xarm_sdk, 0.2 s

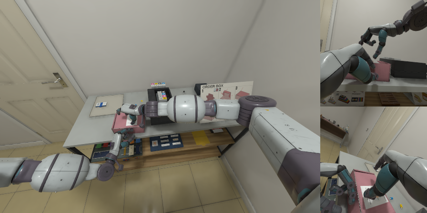R 607 233 142, 19 43 -88, 35 81 47, 61, tips 26 -1 153, 21 108 155, 9 54 93. L 536 193 55, 71 -54 -45, -67 -33 -67, 8, tips 22 -38 153, 23 -78 155, 9 -54 93. Base. Head 0 45. Camera 150 0 699, 71 0 -70, 0 -100 0
right.set_servo_cartesian([607.2, 233.0, 141.8, 152.1, 0.1, 156.9])
right.set_gripper_position(437)
right.move_thumb(25.7, -0.5, 152.7)
right.move_index(21.1, 108.1, 154.8)
right.move_middle(8.5, 54.1, 92.8)
left.set_servo_cartesian([536.1, 193.2, 54.8, -123.9, -36.7, -105.3])
left.set_gripper_position(54)
left.move_thumb(21.7, -38.1, 153.1)
left.move_index(23.5, -77.8, 154.9)
left.move_middle(8.8, -54.2, 93.0)
base.move(0.0, 0.0, 0.0)
head.move(-0.1, 44.7)

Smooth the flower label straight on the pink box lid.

right.set_servo_cartesian([596.2, 207.1, 169.8, 151.9, 0.0, 156.9])
right.set_gripper_position(387)
right.move_thumb(21.7, 7.5, 153.7)
right.move_index(21.8, 108.4, 154.8)
right.move_middle(8.5, 54.1, 92.9)
left.set_servo_cartesian([512.1, 195.3, 67.8, -123.9, -36.7, -105.2])
left.set_gripper_position(55)
left.move_thumb(21.8, -37.3, 153.6)
left.move_index(23.0, -77.3, 155.0)
left.move_middle(8.8, -54.6, 92.3)
base.move(0.0, -0.2, 0.0)
